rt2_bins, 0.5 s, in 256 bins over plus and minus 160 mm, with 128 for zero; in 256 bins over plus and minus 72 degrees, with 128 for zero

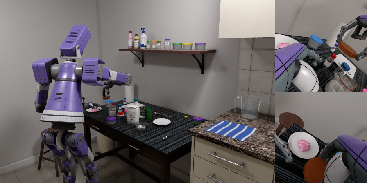R 585 -47 170, 0 0 -100, 63 78 0, 59, tips 15 9 125, 24 83 125, 6 82 125, -10 44 55. L 490 0 95, 34 -86 -38, -93 -37 2, 96, tips 15 9 124, 24 -102 125, 6 -102 125, -10 -40 66. Base. Camera -1360 -812 710, 95 22 -23, 22 -97 -2

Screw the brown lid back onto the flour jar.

0 139 85 110 128 128 179 138 128 128 128 128 128 128 128 128 128 128 128 128 167 111 107 130 127 108 0 128 128 128 128 128 128 128 128 128 128 128 128 128 128 128
